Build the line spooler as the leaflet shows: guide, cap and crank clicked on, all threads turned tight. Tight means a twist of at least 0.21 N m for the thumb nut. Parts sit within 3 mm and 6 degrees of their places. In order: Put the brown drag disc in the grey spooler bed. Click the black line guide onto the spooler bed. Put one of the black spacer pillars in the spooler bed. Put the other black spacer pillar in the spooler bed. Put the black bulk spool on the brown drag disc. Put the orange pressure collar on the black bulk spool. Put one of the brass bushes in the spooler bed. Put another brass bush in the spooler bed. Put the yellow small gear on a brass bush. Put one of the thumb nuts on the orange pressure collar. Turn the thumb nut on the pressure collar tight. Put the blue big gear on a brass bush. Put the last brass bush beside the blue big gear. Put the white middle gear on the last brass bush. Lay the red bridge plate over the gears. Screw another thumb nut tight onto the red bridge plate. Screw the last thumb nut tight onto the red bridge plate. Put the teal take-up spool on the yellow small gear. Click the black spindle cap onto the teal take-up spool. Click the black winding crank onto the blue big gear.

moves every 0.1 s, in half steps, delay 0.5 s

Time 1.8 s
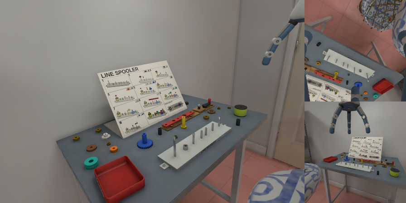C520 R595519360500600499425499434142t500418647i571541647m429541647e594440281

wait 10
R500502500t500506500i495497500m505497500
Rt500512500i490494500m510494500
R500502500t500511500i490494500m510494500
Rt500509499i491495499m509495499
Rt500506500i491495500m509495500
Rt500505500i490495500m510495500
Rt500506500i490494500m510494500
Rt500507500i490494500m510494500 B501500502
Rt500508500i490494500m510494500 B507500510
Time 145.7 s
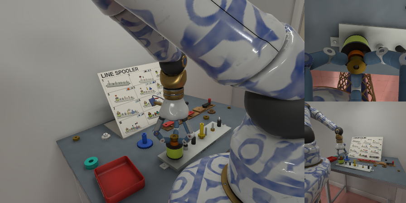C520 R513577366499600500594501535028t500478632i520512632m483512631e482469306

R500498500502388501500e545466518
R499500502502386501500
R499500502501386498500
R500498500501386498500
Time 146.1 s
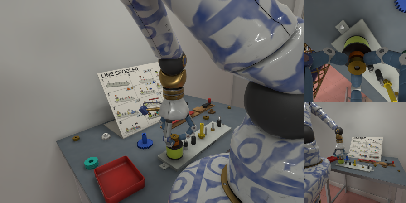C520 R513577366500600500537500593028t500478632i520511632m482512631e491460310

R500498500501386498500e542478519
R500500500502386501500
R500500500502388501500m502500500e536486518
R500500500501388498500
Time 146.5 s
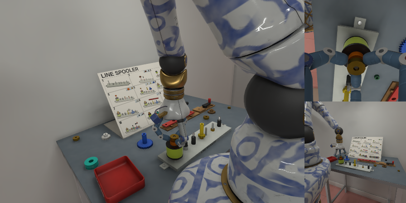C520 R513577366499600500456500590028t500478632i520511631m482512631e500453314

R500500500501386498500
R500498500501386498500m502500499
R502498501502394501500
R500500500500432500500m501499499
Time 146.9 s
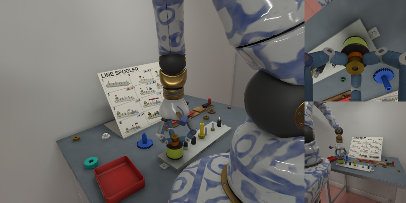C520 R513577366499600500404499527028t500478632i519510631m481512631e510448319

R500500500
hold
hold
Rt500502501i499500502m498499501
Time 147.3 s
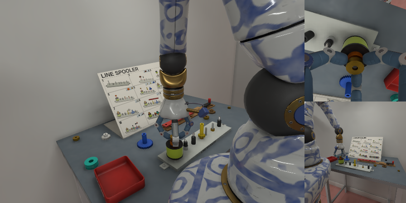C520 R513577366500600500415500448027t500478632i519510631m483513632e517445323

R501500498500510500500t500501500i499500500m500498500
R501500498500548500500t500503499i496499499m503497499e484504491
R500500500500588500500t500503498i496498498m505497498
R498500499500608500500i496498498m505496497
R501500498499614502500t500504498i496498498m505496497e466510483
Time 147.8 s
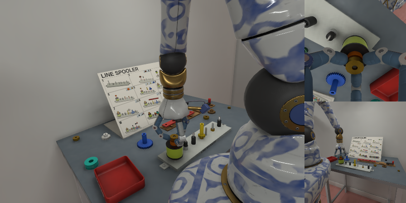C520 R513577366500600500427500432027t500478632i519510631m483512631e520445324

R501500498499614502500i496498497m506495496
R501500498497614501500t500505497i495497496m507495495
R501500498497614501500t500505497i494496496m508494495e460520477
R501500498498614499500t500506497i493496496m509493494
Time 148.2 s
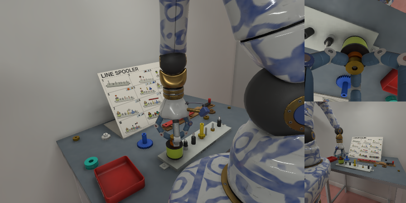C520 R513577366500600500409500459024t500480632i517510631m483511631e517445323

R501500498500614500500t500505497
R501500498500612500500e454526476
R502500497499614502500i494497496m508493495
R500500496499614502500t500504498m507494495e449534476
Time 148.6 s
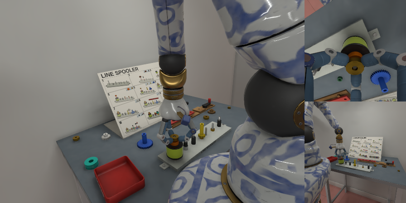C520 R513577366500600500408500540023t500481631i516509630m483511631e509448319

R502500497497614501500m506494496
R500500496498614499500
R500500496498614499500t500503498e457540478
R500500496500614500500
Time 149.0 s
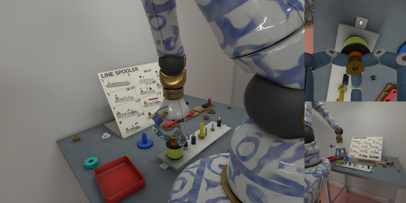C520 R513577366500600500467500595022t500481631i516509631m484512631e500453314

R500500496500614500500i493497496e462544481
R500500496499614502500
R500500496497614501500
R500500496497614501500e469542489
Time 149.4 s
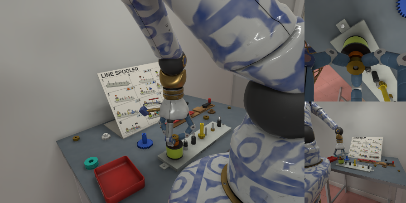C520 R513577367500600500548500588022t500481631i517510631m485512631e490461310

R500500496498614499500
R500500496498606499500t500503498i494499497m503496497
R500500496500568500500t500501499i498500499m501499499
R500500496500520500500t500500499i500501500m499500500
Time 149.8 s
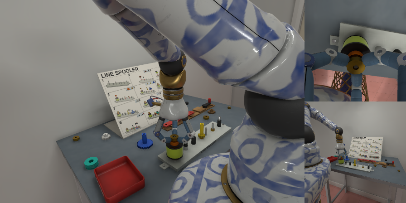C520 R513577367500600501597500523022t500481631i518510631m485512631e482469306

R502500497500460500500t500499500i500502500m498500500e505492503
R501500498500418500500t500499500i500502500m498501500
R501500498500420500500
R501500498500444500500
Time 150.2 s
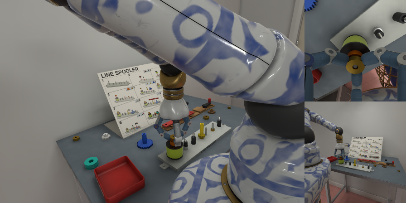C520 R513577367500600500584500446023t500480631i518508631m486511631e476477304

R500500500500458500500m499500500
R500500500500462500500
R500500500500462500500i499499499e506492501
R500500500501456498500
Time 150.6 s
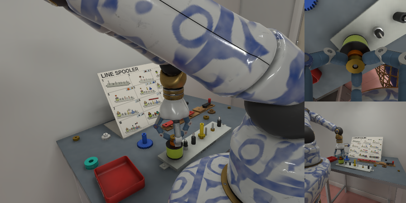C520 R513577366499600500592501462026t500478632i520510631m485512631e477476304

R500500500503430499500
R500500500502404501500e528466511
R500498500500390500500
R498498499500386500500i499498499
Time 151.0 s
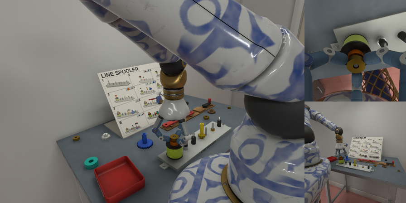C520 R513577366499600500600501497028t500478632i520511631m484513631e480471305

R500498500502386501500e540460518
R500500500502386501500i498498499
R500500500501386498500
R500498500501386498500i498498500e546466519
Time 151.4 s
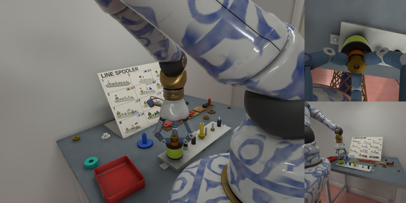C520 R513577366500600501589500545028t500478632i520512631m483512631e484467306

R499498502502388501500m502500500
R500500500502388501500e545472523
R500500500501386498500
R498500499501384498500i500500499
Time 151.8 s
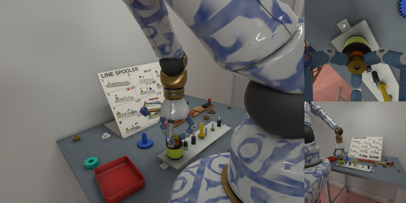C520 R513577366499600500527500596028t500478632i520511631m483512631e492459310

R500498500500386500500m503500499
R500498500500388500500i501500500e539484517
R500500500503388499500i500500501m504500498
R500500500503386499500
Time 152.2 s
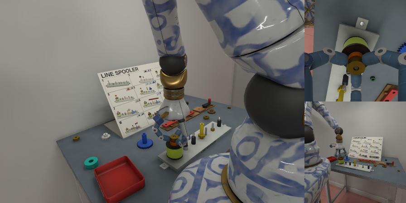C520 R513577366499600500448499585027t500478632i519510631m482513631e502452315

R500498500501386498500
R500498500501394498500e523492513
R501500498500432500500
Rm502499499
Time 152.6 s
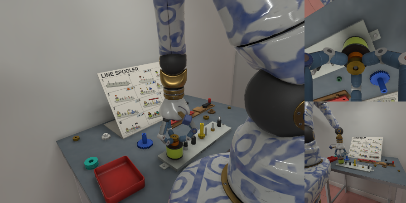C520 R513577366499600500402499518027t500478632i519510630m482513632e511447320

hold
hold
R500500500t500500501i501502501m497498501
R500500500500510500500t500503499i496499499m501495499
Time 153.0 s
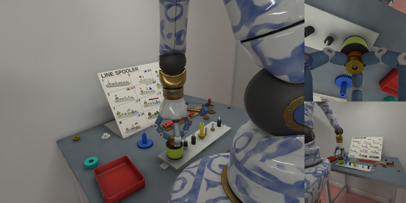C520 R513577366500600500420500440026t500478632i519509631m484513631e518445323

R500500500500548500500t500506497i492496496m506493496
R500500500500588500500t500508496i489494494m510493494e476506486
R500500500500610500500
R501500498499612502500t500508497m509492495
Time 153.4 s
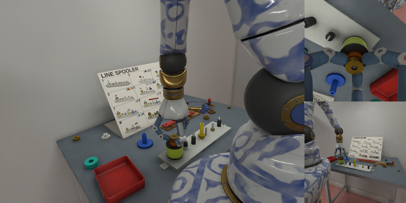C520 R513577366500600500427500432026t500478632i519509631m484513631e519445324

R501500498499614502500i490498495m507491495e465514480
R500500500497614501500t500507497i490501496m506489495
R500500500498614499500t500505497i491503497m504487495
R502500501500610500500t500504498i492504498m501487497e457522478
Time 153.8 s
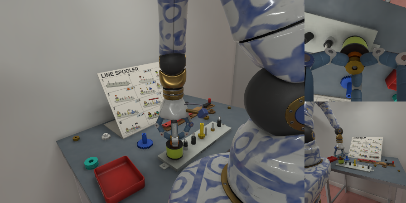C520 R513577366500600500405500469022t500480631i516507630m485512630e516446323

R503500502500584500500t500503498i495504499m498485497
R501500498500466500500i495505499m498486497
Rm500487497
Ri496501499
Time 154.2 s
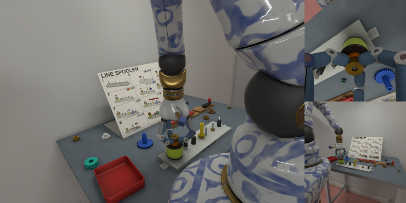C520 R512577366500600500413500549021t500481632i516505630m488517630e509448319

R501500498
Ri498498499
Rt500502499i499499499m503495498
Rt500501500i500500499m500499500
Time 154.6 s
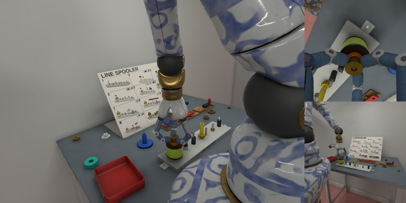C520 R512577366500600500423500563022t500480632i514510630m484513631e504450316

Rt500499500i501501500m499500500
Rt500498500i501501500m498500500
Ri502501500m498500500
Ri501501500
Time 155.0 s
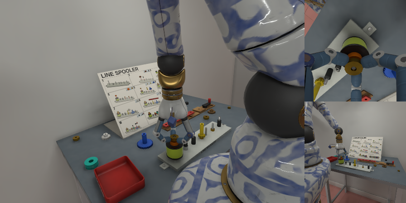C520 R512577366500600500421500562023t500480632i513511631m483513632e506450317

R500500500500496500500
R500500500500490500500
R500500500500490500500
R500498500500494500500
hold
R500500500
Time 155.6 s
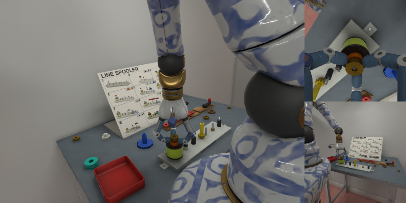C520 R512577366500600500421500561027t500478632i515512631m481514632e506449317

hold
Ri503499502m501497501
R501500503
R502500504t500505500i499496501m500498500
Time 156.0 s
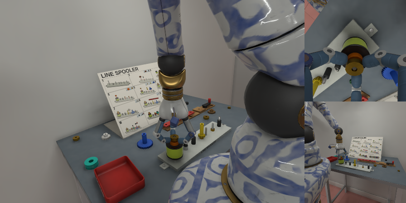C520 R512577366500600500418500557028t500478632i515512631m481514632e507449317

Ri497497501m499499500
Rt500500501i496497500
Rt500505497i492495495m509494495
Rt500512492i484490486m519489487
Rt500519486i477486477m525486478
R500498500500506500500t500515489i481489483m520488484
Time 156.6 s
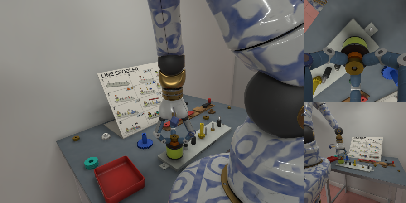C520 R512577366500600500418500557027t500479632i517511632m481512633e507449318

R502498501499520502500t500513491i483490486m517488487
R501498503499532502500t500512492i483492488m516488488
R502496501500538500500t500511493i484493489m514488489
R500496500500538500500t500513491i481492486m515486487e482510487
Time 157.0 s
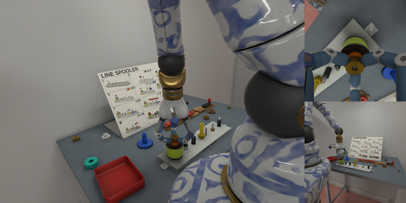C520 R512578366500600500418500557022t500481632i515509632m483510632e507449318

R500498500500538500500t500511493i483493488m513488490
R500498500500538500500t500513492i481493486m514487488
R500498500500538500500t500514491i479494485m515485487
R500498500500538500500i478494484m515483486
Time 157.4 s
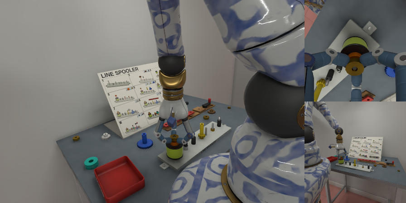C520 R512578366500600500425500567021t500481631i516507631m484512631e506450318

R500498500500538500500i478495484m514482486
R502498501500530500500i479497486m513481487
R503498499500516500500i480499487
Ri480501487m511480487
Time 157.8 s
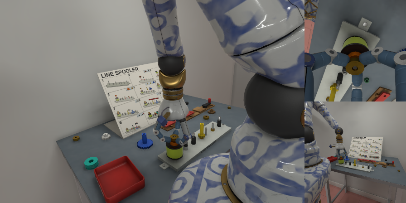C520 R513578366500600500446500584021t500481631i517505631m486513631e502452316

R503498499499502502500t500512492i480502488m510479487
hold
Ri481503489m509478488
Rt500507496i489501494m508490494
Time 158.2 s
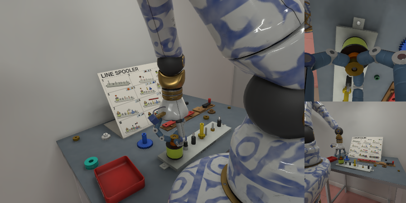C520 R512578366500600500469500595020t500482631i516502630m486514631e499454314

R504496500t500501500i499499500m501499500
Rt500499500i501500500m500501500
Rt500498500m498499500
R502492501t500498499i500501499m498499500
